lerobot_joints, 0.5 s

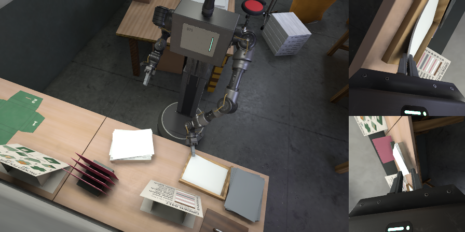R joints -55 6 5 134 -3 -20 -82, 260 -301 210, 87 0 -50, -50 0 -87, 22. L joints 49 9 -121 58 -2 -78 54, 584 206 43, 78 43 -46, 37 28 89, 4. Torso joints 938. Base. Camera 1141 155 1386, -51 -12 -85, -35 93 8
{"right_j1.pos": -54.6, "right_j2.pos": 5.5, "right_j3.pos": 5.5, "right_j4.pos": 134.2, "right_j5.pos": -2.7, "right_j6.pos": -19.6, "right_j7.pos": -81.7, "right_grip.pos": 20, "left_j1.pos": 48.6, "left_j2.pos": 9.0, "left_j3.pos": -121.2, "left_j4.pos": 58.1, "left_j5.pos": -1.7, "left_j6.pos": -77.7, "left_j7.pos": 54.3, "left_grip.pos": 4, "t1.pos": 937.7, "forward.pos": 0.0, "left.pos": 0.0, "turn_left.pos": 0.0}

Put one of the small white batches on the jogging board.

{"right_j1.pos": -54.6, "right_j2.pos": 5.5, "right_j3.pos": 5.4, "right_j4.pos": 134.2, "right_j5.pos": -2.7, "right_j6.pos": -19.7, "right_j7.pos": -81.7, "right_grip.pos": 20, "left_j1.pos": 48.6, "left_j2.pos": 9.1, "left_j3.pos": -119.4, "left_j4.pos": 55.8, "left_j5.pos": -2.2, "left_j6.pos": -76.1, "left_j7.pos": 53.7, "left_grip.pos": 0, "t1.pos": 937.7, "forward.pos": 0.0, "left.pos": 0.0, "turn_left.pos": 0.0}
